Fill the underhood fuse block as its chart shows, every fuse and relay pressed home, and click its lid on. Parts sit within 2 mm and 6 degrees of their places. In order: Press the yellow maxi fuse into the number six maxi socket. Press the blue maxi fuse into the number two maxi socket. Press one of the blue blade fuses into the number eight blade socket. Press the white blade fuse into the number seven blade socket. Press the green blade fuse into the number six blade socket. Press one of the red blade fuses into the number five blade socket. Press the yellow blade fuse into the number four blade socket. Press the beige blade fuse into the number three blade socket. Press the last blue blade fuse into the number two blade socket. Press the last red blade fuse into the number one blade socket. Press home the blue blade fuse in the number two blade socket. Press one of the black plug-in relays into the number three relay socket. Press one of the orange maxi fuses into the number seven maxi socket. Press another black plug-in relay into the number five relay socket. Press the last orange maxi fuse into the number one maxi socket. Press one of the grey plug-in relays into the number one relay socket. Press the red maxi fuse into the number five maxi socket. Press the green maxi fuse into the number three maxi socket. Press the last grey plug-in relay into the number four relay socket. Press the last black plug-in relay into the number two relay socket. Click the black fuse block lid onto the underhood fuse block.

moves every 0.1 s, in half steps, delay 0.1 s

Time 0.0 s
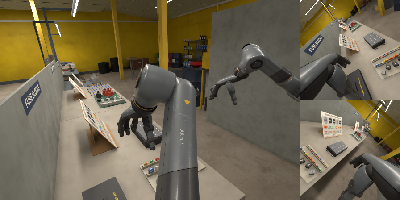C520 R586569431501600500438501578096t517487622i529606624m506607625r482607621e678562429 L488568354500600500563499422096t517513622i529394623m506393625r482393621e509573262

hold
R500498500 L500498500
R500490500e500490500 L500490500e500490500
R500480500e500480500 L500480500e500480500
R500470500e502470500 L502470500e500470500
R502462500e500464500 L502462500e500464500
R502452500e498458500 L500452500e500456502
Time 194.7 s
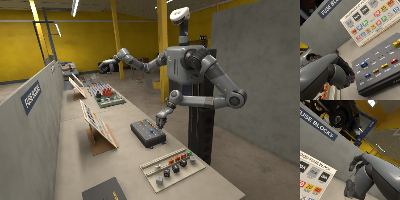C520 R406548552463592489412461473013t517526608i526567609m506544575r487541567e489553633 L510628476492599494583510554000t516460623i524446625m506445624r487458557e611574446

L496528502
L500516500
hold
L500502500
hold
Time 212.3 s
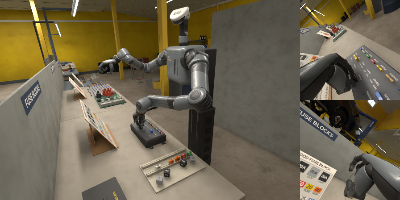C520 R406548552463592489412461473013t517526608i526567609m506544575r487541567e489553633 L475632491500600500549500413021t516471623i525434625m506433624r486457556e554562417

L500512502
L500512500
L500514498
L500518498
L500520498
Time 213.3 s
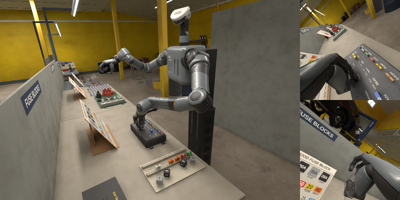C520 R407547553463592489412461473013t517526608i526567609m506544575r487541567e489553633 L475636491499600500550500413021t516472623i525435625m506434624r486457556e553564418

L496502498500500500500
L498502498
hold
Lt508452473
R500500500
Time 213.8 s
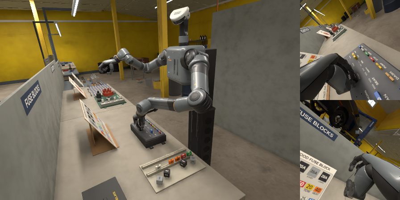C520 R406548552463592489412461473013t517526608i526567609m506544575r487541567e489553633 L475636491499600500549500413021t516472623i525435625m506434624r486457556e554564418

hold
L498504498500500498500t507458479i498523491m500520491
L500502498t502481494i499510497m500509497
Lt500501500i500499500m500500501
Lt500501500m500499500
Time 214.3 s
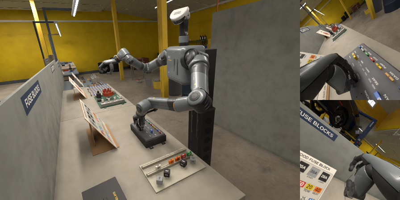C520 R406548553463592489412461473013t517526608i526567609m506544575r487541567e489553633 L475636491500600500549500413022t515472623i525434625m506433624r486457556e553564418

L500500498t500501500i500498500m500498500
L500494498t500501500i500498500m500498499
L500484498t500504500i500496500m500496500
L504476496500498500500t501509500i501492500m500491500r500501505
L507472491500496500500t501506500i501494500m500493500
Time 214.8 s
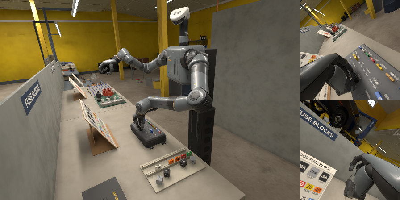C520 R406548552463592489412461473013t517526608i526567609m506544575r487541567e489553633 L475634491500600500550500413030t515476623i526430625m506429624r486457557e553563418

L514474480500480500500t501503500i500498500m500497500r500501505
L520478465500460500500m500502500r500501505
L527484457502450502500i500501500r500501505
L529490454502446502500
L529496452500446500500
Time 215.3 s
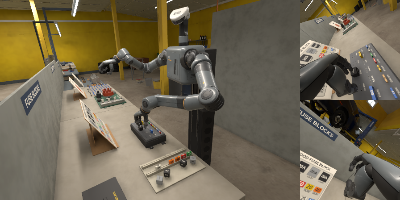C520 R406548552463592489412461473013t517526608i526567609m506544575r487541567e489553633 L480628483500600501573501432038t517481623i526426625m506426625r487459565e566561415

L527500453500446500500r500500501
L527502453500446502500
L529502454500446502500
L529502454498446500500
L529502452498446500500
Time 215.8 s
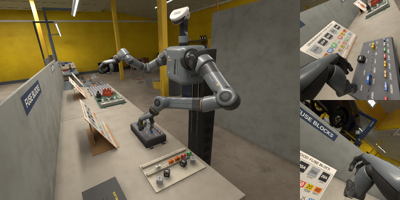C520 R406548552463592489412461473013t517526608i526567609m506544575r487541567e489553633 L487627470499600501597501476038t517481623i526426625m506426625r487460567e588565421

L527500453498446500500
L527502453500446500500
L527502453500446500500
L529502452498446500500
L529502454498446500500
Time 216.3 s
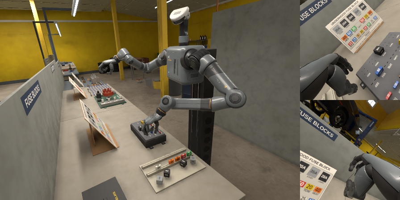C520 R406548552463592489412461473013t517526608i526567609m506544575r487541567e489553633 L495627458498600500597502525038t517481623i526426625m506426625r487460567e603570434

L529502454498446500500
L529502452498446500500
L527502453498446500500
L527504455500446500500
L527502455500446500500e501522542
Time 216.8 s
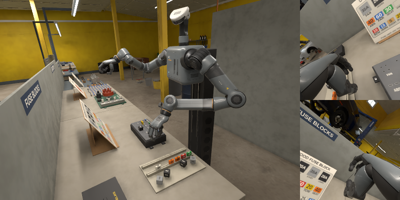C520 R406548552463592489412461473013t517526608i526567609m506544575r487541567e489553633 L502627445497600498573503569038t517481623i526426625m506426625r487460567e611576449

L529502452498446498500
L529502454498446498500
L527502455498446500500
L527502455500446500500
L527504455500446498500e473524529
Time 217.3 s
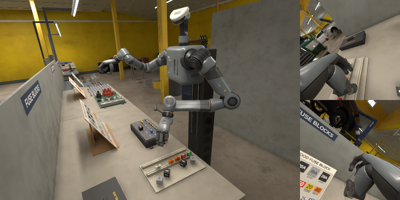C520 R406548552463592489412461473013t517526608i526567609m506544575r487541567e489553633 L510627433498600496531504595038t517481623i526426625m506426625r487460567e609582461

L527506455500448498500e468524524
L525510455500448500500e465526524
L525514455500446498500e460526523
L522522459498446498500
L518532468498448498500
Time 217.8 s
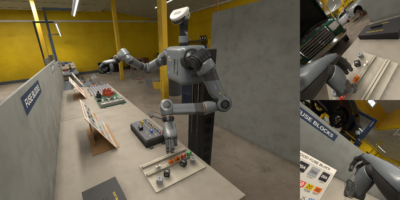C520 R406548552463592489412461473013t517526608i526567609m506544575r487541567e489553633 L517630420500600496481504598038t517481623i526426625m506426625r487460567e601588468

L512540481500456498500
L505540491500468500500
L502528498500484500500
hold
hold
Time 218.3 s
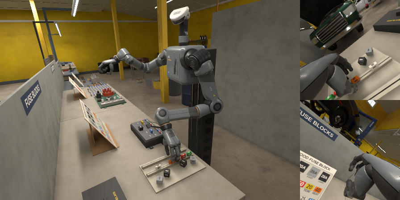C520 R406548552463592489412461473013t517526608i526567609m506544575r487541567e489553633 L519638417502600496454504588038t517481623i526426625m506426625r487460567e591593472

hold
L500512496t500499500i500502500m500502500
L499524494t500495500i499505500m500505500
L499526494i499505500m500505500
L500520498t500495500i499506500m500505500
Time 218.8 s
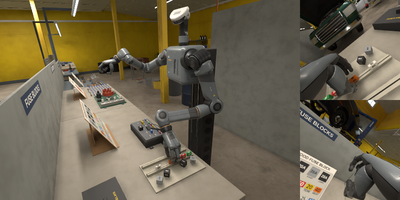C520 R406548552463592489412461473013t517526608i526567609m506544575r487541567e489553633 L519641416502600496454505589033t517479624i526429625m506429625r487460567e591593472

L500512500t500496500i500505500m500505500
Lt500496500
Lt500496500
Lt501490497i500506498m500505498r500500499
Lt500499500i500503500m500503500r500501500
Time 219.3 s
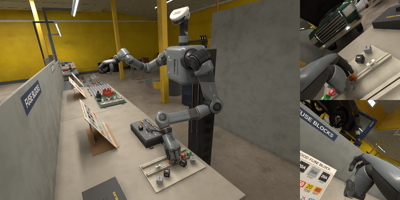C520 R406548553463592489412461473013t517526608i526567609m506544575r487541567e489553633 L519644416502600496454505589022t517473624i525435625m506435625r487460567e590593472

L500502500t500497500i500504500m500504500
L500504500i500502501m500503501r500500501
Li500505500m500504500
Lt500497500i500505500m500505500
Lt500496500i499505500m500505500
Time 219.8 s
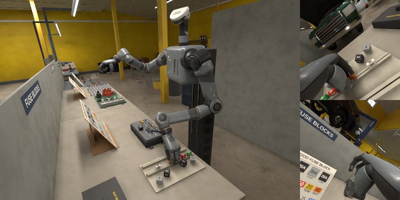C520 R406548552463592489412461473013t517526608i526567609m506544575r487541567e489553633 L519644416502600496454505589010t517468623i525441625m506441624r487460567e590593472

Li500502500m500505500
Lt500497501i500500499m500499500
Lt501489496i499508497m500506497r500500499
Lt504470487i499517493m500515492r500500497
Lt507457473i498526487m500523485
Lt507457472i498526486m500523485r500500497
